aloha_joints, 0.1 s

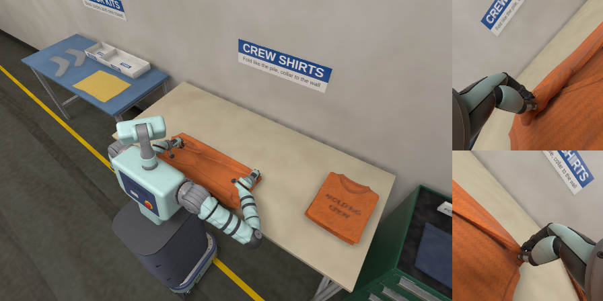R joints 10 62 -26 125 21 -62 81, 471 -299 39, 36 0 -93, 93 -1 36, 0, tips 14 31 105, 17 43 106, 3 41 106. L joints 3 37 -25 144 19 -90 72, 393 200 71, 36 -1 -93, -93 1 -36, 0, tips 13 -32 105, 18 -42 106, 4 -41 106. Torso joints 230. Base. Camera -291 -684 1317, 50 39 -77, 58 -81 -3
[0.050, 0.645, -0.435, 2.518, 0.325, -1.571, 1.254, 0.00, 0.013, -0.032, 0.105, 0.018, -0.042, 0.106, 0.004, -0.041, 0.106, 0.180, 1.085, -0.446, 2.187, 0.371, -1.084, 1.412, 0.00, 0.014, 0.031, 0.105, 0.017, 0.043, 0.106, 0.003, 0.041, 0.106, 0.230, 0.000, 0.000, 0.000]

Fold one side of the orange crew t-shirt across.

[-0.027, 0.648, -0.472, 2.500, 0.174, -1.445, 1.238, 0.00, 0.017, -0.066, 0.088, 0.015, -0.020, 0.094, 0.004, -0.029, 0.099, 0.147, 1.066, -0.444, 2.183, 0.299, -1.051, 1.419, 0.01, 0.017, 0.063, 0.088, 0.016, 0.022, 0.094, 0.004, 0.030, 0.099, 0.230, 0.000, 0.000, 0.000]
